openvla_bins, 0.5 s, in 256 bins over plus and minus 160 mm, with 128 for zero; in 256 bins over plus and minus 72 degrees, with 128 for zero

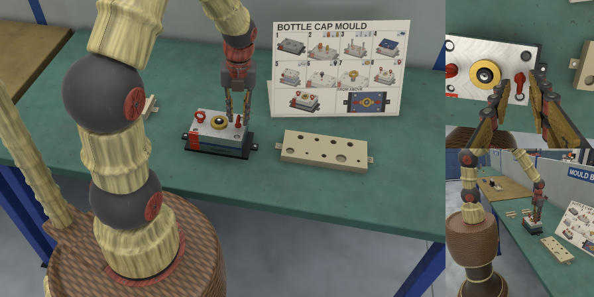R 44 -95 1180, 2 67 74, 100 3 -5, 28. Base. Camera 1807, -2 -67 -75

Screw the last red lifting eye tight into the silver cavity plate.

128 129 129 126 57 50 81 128 128 128
